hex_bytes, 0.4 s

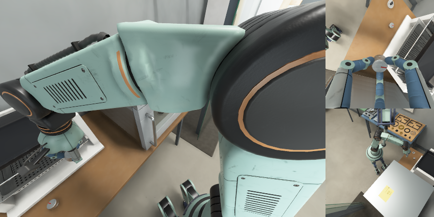R -308 370 167, -30 95 -3, -77 -22 59, 29, tips 0 -23 145, 19 11 145, -20 12 145. Base. Head -32 44. Camera 672, 0 70 72, 100 0 0

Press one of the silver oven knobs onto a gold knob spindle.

5AC9063EA6E98E580CE5E800800800800800800800800800800800800800800
